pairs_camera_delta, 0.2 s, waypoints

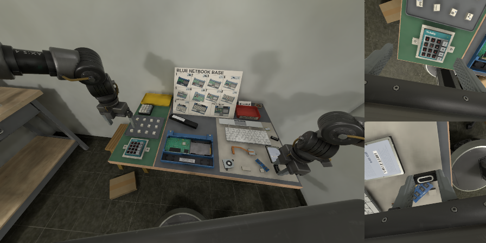R 446 215 560, 0 66 75, -12 74 -66, 39. L -291 10 588, 0 67 74, 99 10 -8, 110. Base. Camera 609, 0 -67 -74

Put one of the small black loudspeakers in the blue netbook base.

R: position x=-50 y=-15 z=-6 rotation rx=-0.3 ry=-6.0 rz=-6.6 grip=-39 | L: position x=+0 y=+0 z=+0 | base forward=+0 left=+0 turn_left=+0.0
